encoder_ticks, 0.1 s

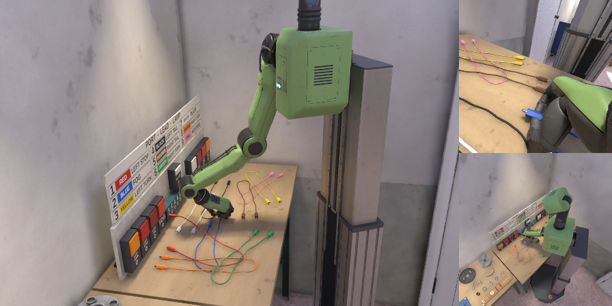R joints 11 7 53 -106 -159, 271 -285 10, -14 -33 -93, -95 31 3, 1, tips 18 34 106, 19 57 107, 7 44 72, -10 40 63. Torso joints 938. Base. Camera 553 1116 877, -21 -90 -39, -97 24 -4
2169,2133,2647,841,236,1,18,34,106,19,57,107,7,44,72,-10,40,63,938,0,0,2048

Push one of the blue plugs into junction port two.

2184,2134,2646,796,325,0,18,35,105,19,53,106,7,44,69,-10,40,61,938,0,0,2048
